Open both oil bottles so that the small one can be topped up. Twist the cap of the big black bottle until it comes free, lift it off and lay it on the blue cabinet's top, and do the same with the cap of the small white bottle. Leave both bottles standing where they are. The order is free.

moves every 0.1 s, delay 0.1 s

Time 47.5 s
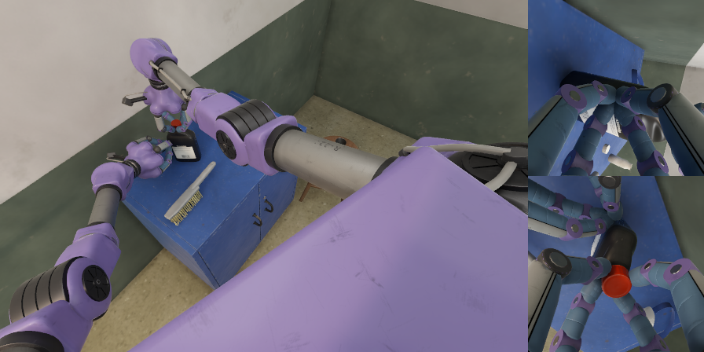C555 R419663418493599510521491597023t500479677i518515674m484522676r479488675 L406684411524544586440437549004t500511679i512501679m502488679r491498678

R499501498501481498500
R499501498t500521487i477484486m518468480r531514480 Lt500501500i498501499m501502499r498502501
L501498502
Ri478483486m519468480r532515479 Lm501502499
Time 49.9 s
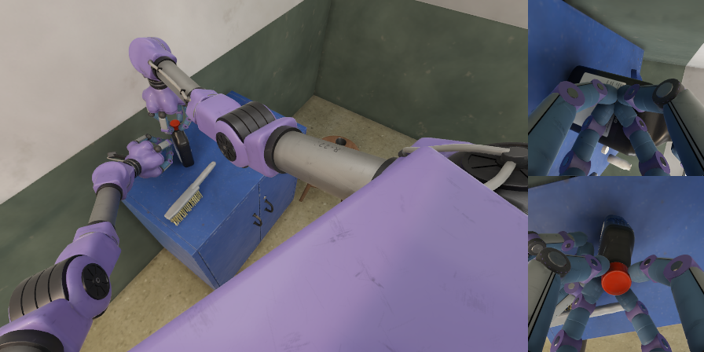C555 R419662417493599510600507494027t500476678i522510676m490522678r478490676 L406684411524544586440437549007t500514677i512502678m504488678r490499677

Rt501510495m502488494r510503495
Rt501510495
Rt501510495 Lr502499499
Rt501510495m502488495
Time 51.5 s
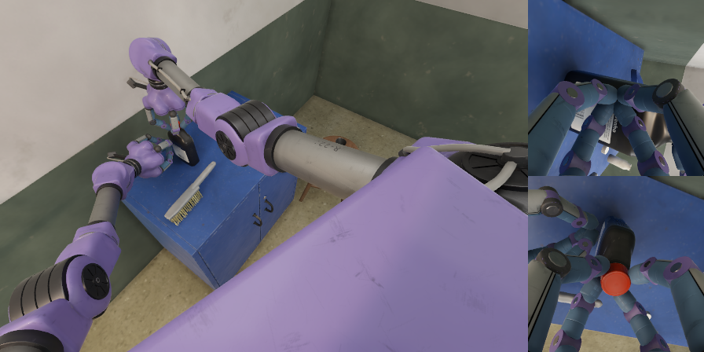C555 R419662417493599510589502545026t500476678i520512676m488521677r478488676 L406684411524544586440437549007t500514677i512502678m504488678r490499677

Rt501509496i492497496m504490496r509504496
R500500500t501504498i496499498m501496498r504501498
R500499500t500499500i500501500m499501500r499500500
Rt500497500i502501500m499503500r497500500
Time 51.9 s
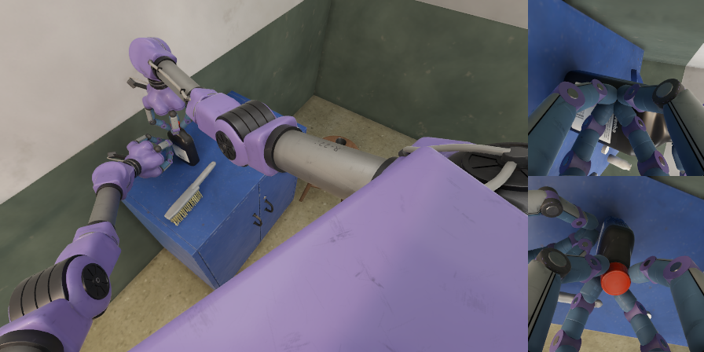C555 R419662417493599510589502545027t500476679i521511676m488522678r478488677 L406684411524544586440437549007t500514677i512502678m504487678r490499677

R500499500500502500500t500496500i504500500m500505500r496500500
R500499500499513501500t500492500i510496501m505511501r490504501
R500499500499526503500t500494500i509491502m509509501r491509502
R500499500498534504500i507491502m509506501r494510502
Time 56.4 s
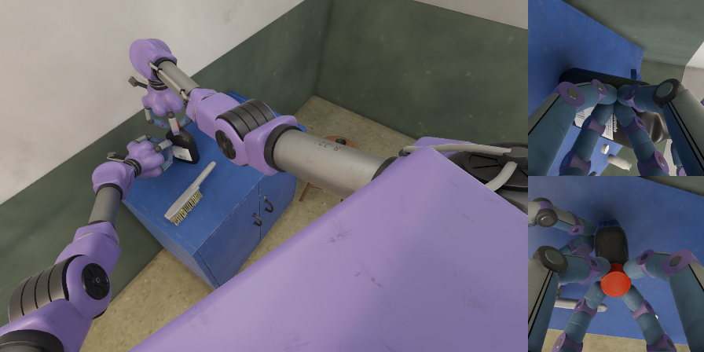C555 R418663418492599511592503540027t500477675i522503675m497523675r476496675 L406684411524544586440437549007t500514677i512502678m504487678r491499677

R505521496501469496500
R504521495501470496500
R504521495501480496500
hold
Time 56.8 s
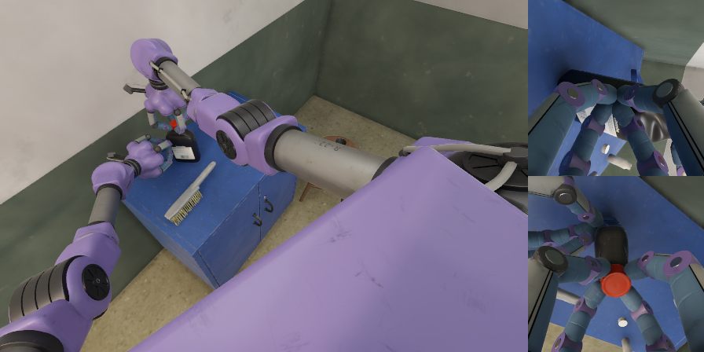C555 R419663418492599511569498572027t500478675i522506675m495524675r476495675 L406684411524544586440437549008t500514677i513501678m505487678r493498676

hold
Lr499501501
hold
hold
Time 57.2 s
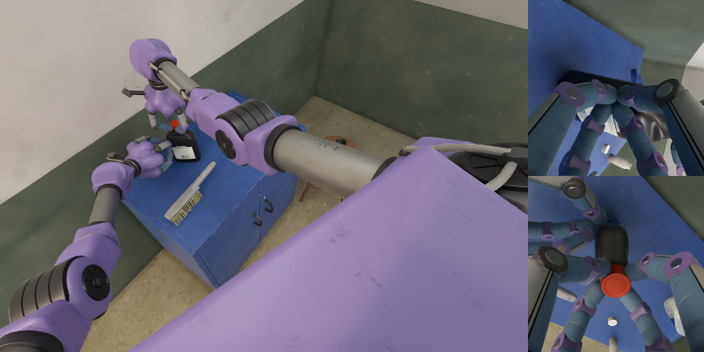C555 R419663418493599511567497574026t500478675i522506675m494524675r476495675 L406684411524544586440436549008t500514677i513501678m505487678r493498676

hold
hold
hold
hold
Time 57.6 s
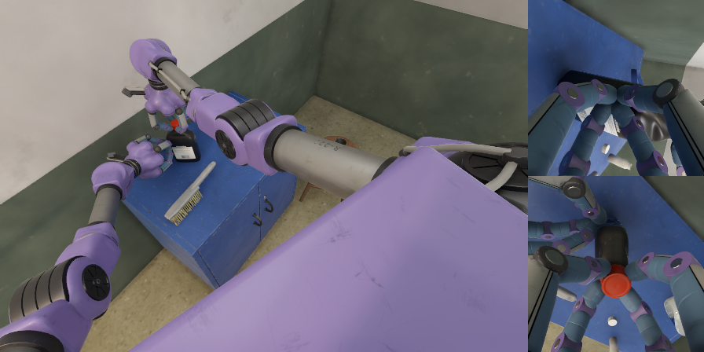C555 R419663418493599511567497574026t500478675i522506675m494524675r476495675 L406684411524544586440437549008t500514677i513501678m505487678r493498676

hold
Lm500503498
hold
hold
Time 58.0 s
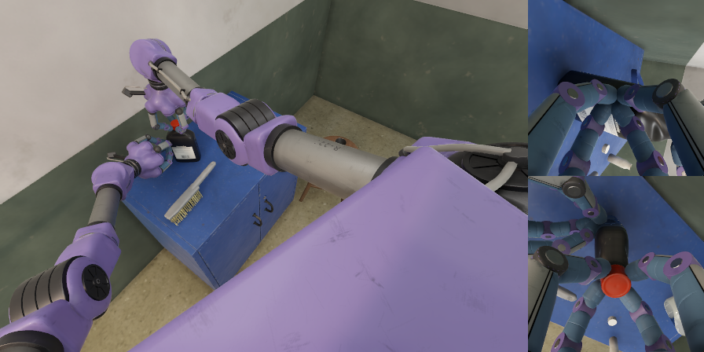C555 R419663418493599511567497574026t500478675i522506675m494524675r476495675 L406684411524544586440437549008t500514677i513501678m505487678r493498676

R503520495
hold
hold
hold
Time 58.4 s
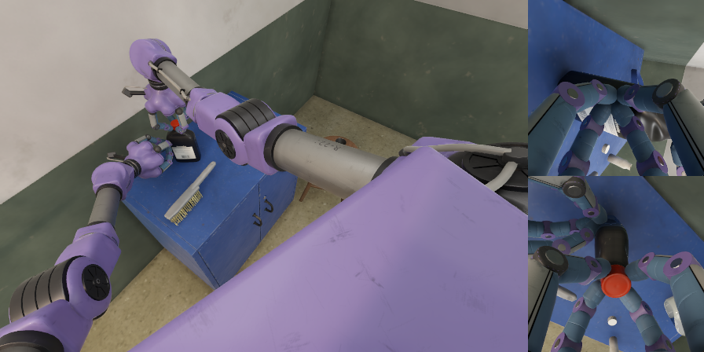C555 R419663418493599511567497574026t500478675i521506675m494524675r476495675 L406684411524544586440437549008t500514677i513501678m505486678r493497676

hold
hold
hold
hold
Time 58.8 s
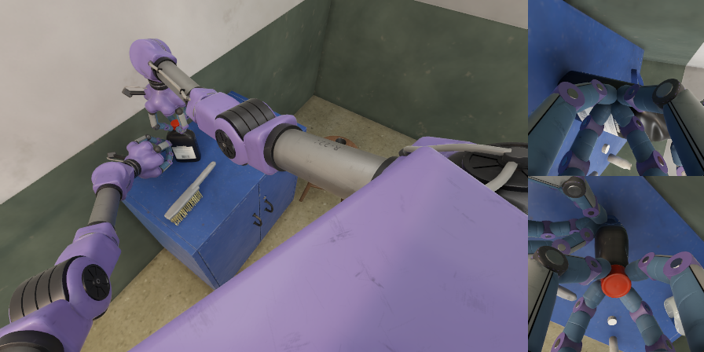C555 R419663418493599511567497574026t500478674i521506675m494524675r476495675 L406684411524544586440437549008t500514677i513501678m505486678r493497676

Li496499498
hold
hold
hold
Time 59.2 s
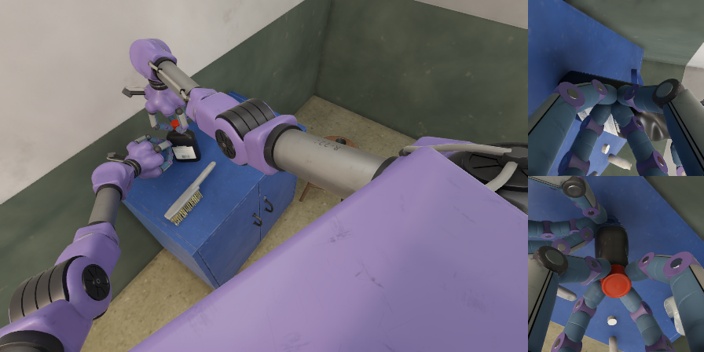C555 R419663418493599511567496574026t500478674i521506675m494524675r476495675 L406684411524544586440437549008t500514677i512501678m505486678r493497676

hold
hold
hold
hold
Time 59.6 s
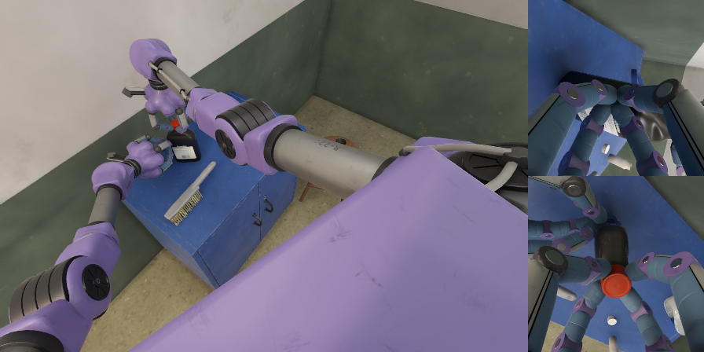C555 R419663418493599511567496574027t500479674i522506675m495524675r476495675 L406684411524544586440437549008t500514677i512501678m505486678r493497676

hold
hold
hold
hold
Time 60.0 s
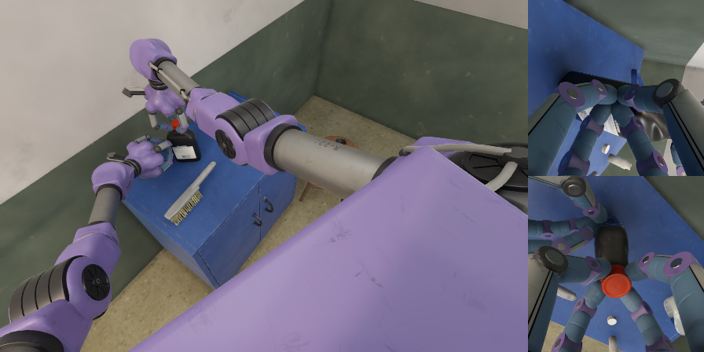C555 R419663418493599511567496574027t500479674i522506675m495525675r476495675 L406684411524544586440437549008t500514677i512501678m505486678r493497676

hold
Li496498499
hold
hold
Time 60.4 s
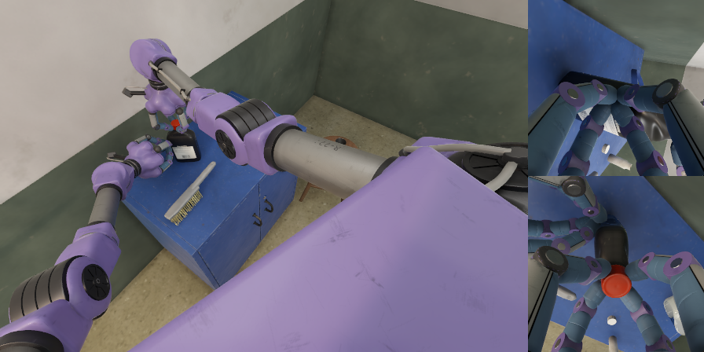C555 R419663419493599511567496574027t500479674i522506675m495525675r476496674 L406684411524544586440437549009t500514677i512501678m505486678r493497676

hold
hold
R502520494499499500500
hold
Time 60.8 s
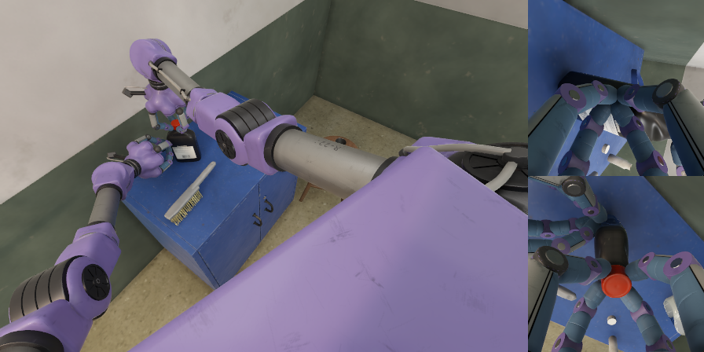C555 R419663419493599511567496574027t500479674i522506675m495525675r476496674 L406684411524544586440437549009t500514677i512501679m505486678r493497676

hold
hold
hold
R502520495
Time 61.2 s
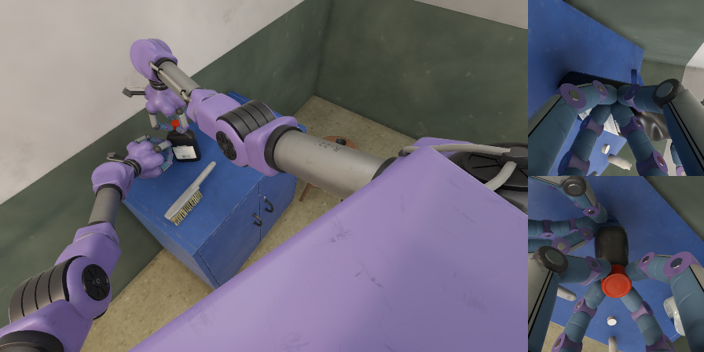C555 R419663418493599511567497574027t500479674i522506675m495525675r476496674 L406684411524544586440437549009t500514677i512501679m505486678r494497676

hold
hold
hold
hold
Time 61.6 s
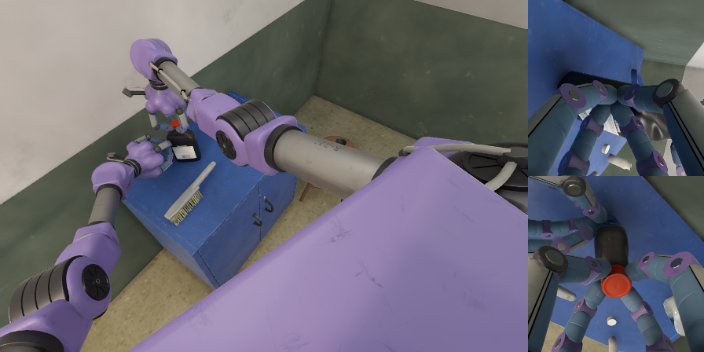C555 R419663419493599511567497574027t500479674i522506675m495525675r476496674 L406684411524544586440437549009t500514677i512501679m505486678r494497676

hold
Lm500505498
Li497498498
hold
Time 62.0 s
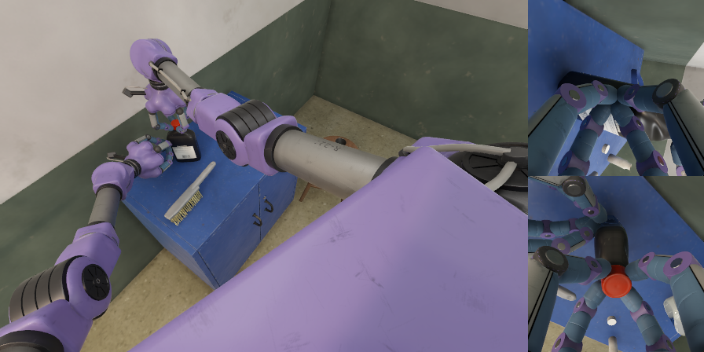C555 R419663419493599511567497574027t500479674i522506675m495525675r476496674 L406684411524544586440437549009t500514677i512501679m505486679r494497676

hold
hold
hold
hold
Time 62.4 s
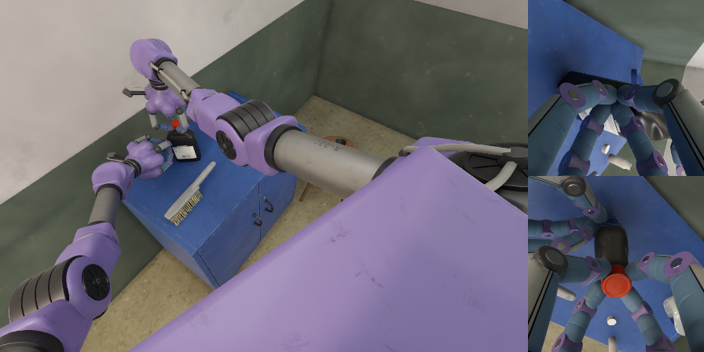C555 R419663419493599511567497574027t500479674i522506675m495525675r476496674 L406684411524544586440437549009t500514677i512501678m505486679r494497676

hold
Lm499504498
hold
hold
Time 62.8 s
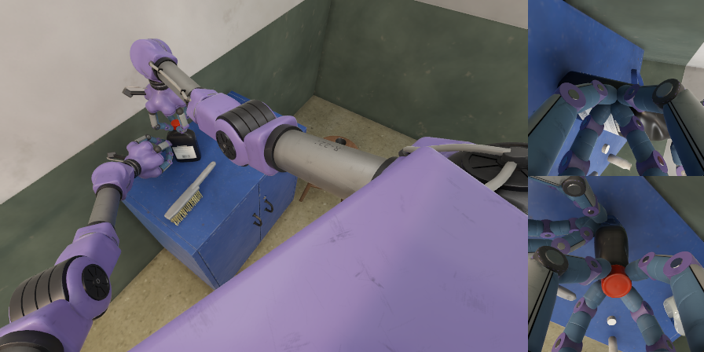C555 R419663419493599511567497574027t500479674i522506675m495525675r476496674 L406684411524544586440437549009t500514677i512501678m505486679r494497676

hold
hold
hold
hold
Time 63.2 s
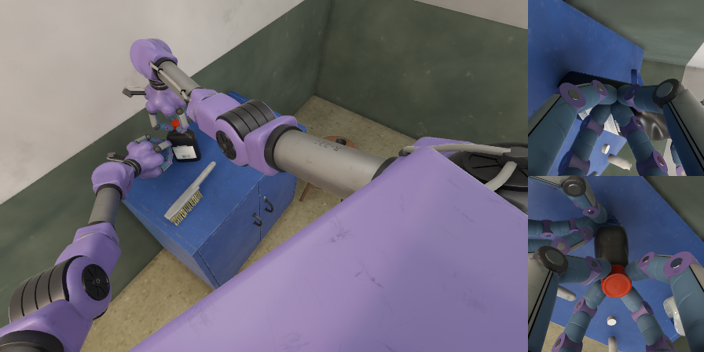C555 R419663419493599511567497574027t500479674i522506675m495525675r476496674 L406684411524544586440437549009t500514677i512501678m505486679r494498676

hold
hold
hold
R502524493499494499500 L502500504500499500500
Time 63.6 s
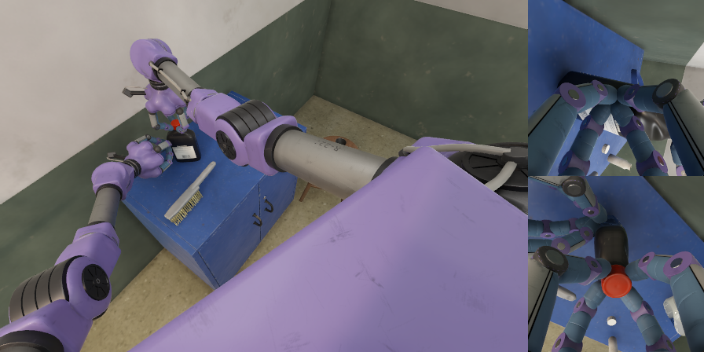C555 R419663419493599511567497574027t500479674i522506675m495525675r476496674 L406684411524544586440437549009t500514677i512501678m505486679r494498676

R502527492500489498500 L504499506499499500500
R503528491500482497500 L506498507
R503528490500476497500 L506498508
R502528490500472497500
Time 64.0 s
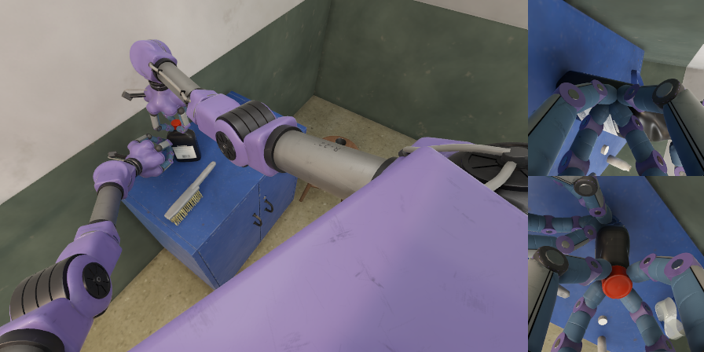C555 R419663419493599512556494582026t500479674i521509674m493525675r477494674 L406684412523545586440437549009t500514677i512501679m506486679r496498674

R502527490500472497500t500518490i471489481r530507482 L505498507t500498499m498504498
R501526490499481497500 L504499505
Li496498498
hold
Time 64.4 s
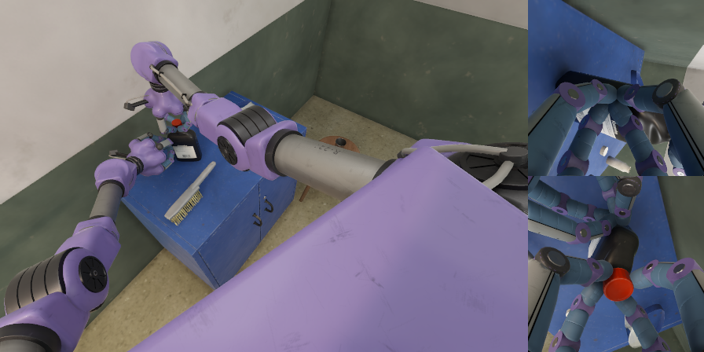C555 R419664418493599513526490596023t500481673i518516672m485524674r480489671 L407683413523545586440437549009t500514677i513501679m507486678r497498673

R501525491497498500500
Lr494501503
hold
Li496499498
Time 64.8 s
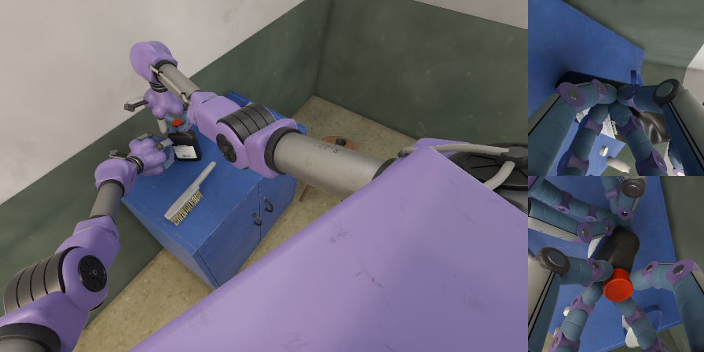C555 R419664418493599512524490596023t500481673i518517672m484524673r480489671 L407683413523545586440437549009t500514677i513501679m507486678r497498673

hold
hold
hold
Lt500497499
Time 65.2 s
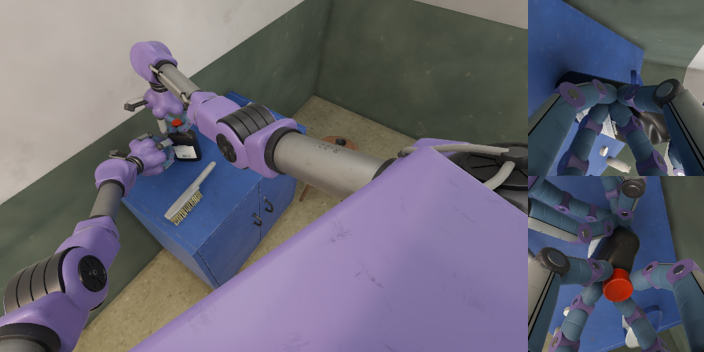C555 R419664418494599512524490596023t500481673i518517672m484524673r480489671 L407683413523545586440437549008t500514677i513502679m507486678r497498673

hold
hold
R501518493498501500500 L501499499
R500511494497503501500 L499499494
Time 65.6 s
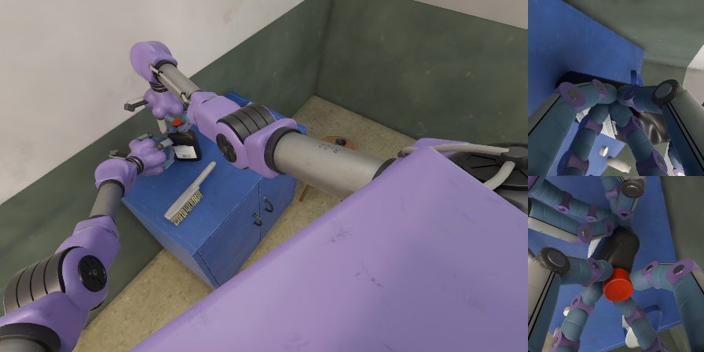C555 R419664418494599512525490596023t500481673i518517672m485524673r480489671 L407683413523545586440437549008t500514678i513502679m507486678r497498673

R499504495497507501500 L497500490
R499498497498510501500 L495500490
R498495497499516502500 L496501492
R498494496499520503500t500520487i473488482m512470482r529511482 L498500495i497498498r499501501
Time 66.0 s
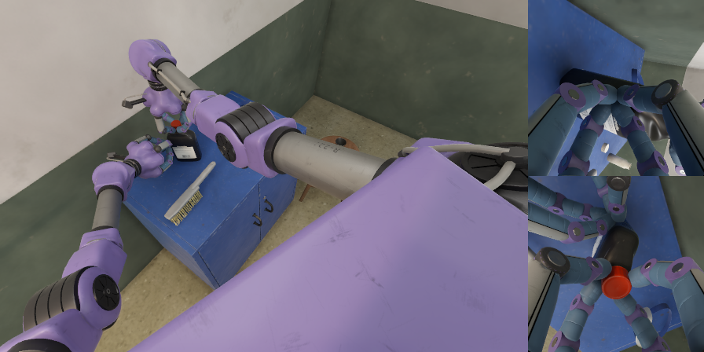C555 R419663417494599510536493593025t500479676i519512673m488523674r479489673 L406683409523545586440437549008t500514678i512501678m505486679r493498676

R498495497499519503500i472490480
R498497498499515502500 Lr500502501
R499500499500510501500
R500502500500505500500i471491480m510470481r529510481
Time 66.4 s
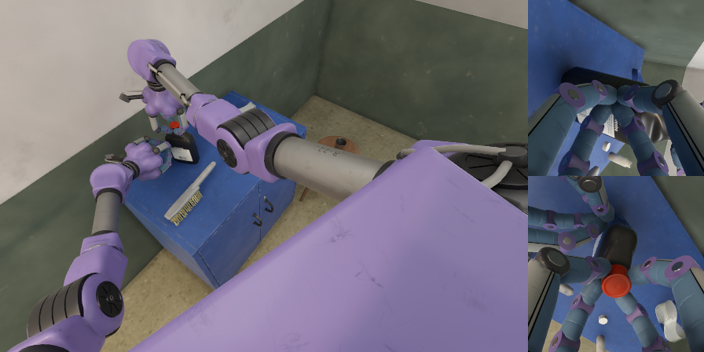C555 R419662415493599510559496581025t500478676i520512674m488523674r479489674 L406683408523545586440437549008t500514678i512501678m505486679r492498676

hold
hold
R501501499
Ri471492480m509470481r528509482 Lt500497499
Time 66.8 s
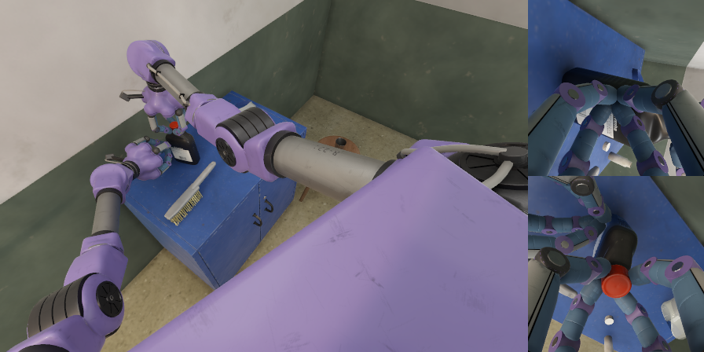C555 R419663415494599510561496579025t500478676i520512674m488523674r479488673 L406683408523545586440437549008t500514678i512501678m505486679r492498677

hold
R500501500
Rt500512493i483495490m505483491r517505491
R500500500t500501499i498499499m501498499r502501499
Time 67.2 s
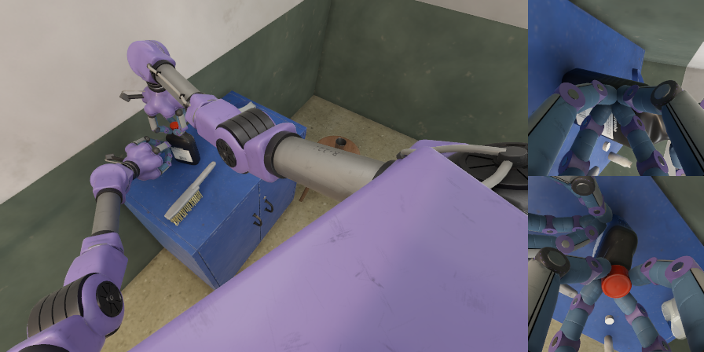C555 R419663415494599510561496579025t500479676i520513674m488523674r479488673 L406683408523545586440437549008t500513678i512501678m505486679r492498677

Rt500498500i502500500m500502500r498500500
R500499500t500496500i504500500m501504500r497501500
R500499500500508501500t500493500i507497501m503506501r493503501
R501498500498524503500t500491502i510495503m508510503r489508504
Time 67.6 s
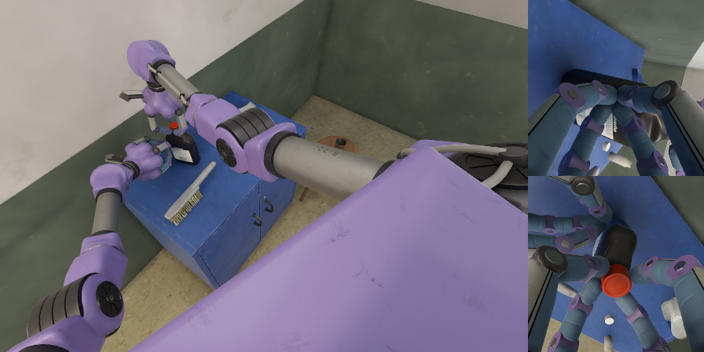C555 R419663415494599510561496579030t500476676i523513674m487525675r477488674 L406683408523545586440437549008t500513678i512501678m505486679r492498677

R501498500497538504500i512494504m509508503r491509504
R502499501497543503500t500496502i507490503m508505503r495507503
R501499501497543503500t500498501r498504502
R501498501497543504500m503501501
